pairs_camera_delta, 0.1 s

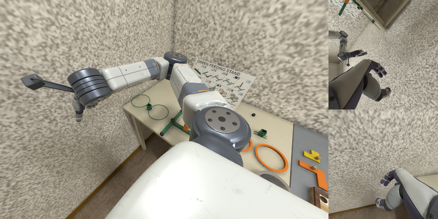R -320 12 430, -48 71 51, -37 -69 62, 44, tips 15 17 124, 24 76 125, 7 77 125, -10 40 66, -21 39 59. L -435 476 284, -89 -41 18, -43 67 -60, 38, tips 15 -20 124, 23 -73 126, 6 -73 125, -10 -40 66, -22 -40 59. Base. Head -57 47. Camera 1501, 0 -68 -74

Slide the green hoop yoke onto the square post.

R: position x=+29 y=-12 z=+44 rotation rx=+0.0 ry=+5.1 rz=+4.8 thumb thumb_x=+0 thumb_y=+0 thumb_z=+0 ring ring_x=+0 ring_y=+0 ring_z=-1 little little_x=+0 little_y=+0 little_z=+0 | L: position x=+0 y=+0 z=+0 grip=-1 thumb thumb_x=+0 thumb_y=-1 thumb_z=+0 index index_x=+0 index_y=-1 index_z=+0 middle middle_x=+0 middle_y=-1 middle_z=+0 ring ring_x=+0 ring_y=+0 ring_z=+0 little little_x=+0 little_y=+0 little_z=+0
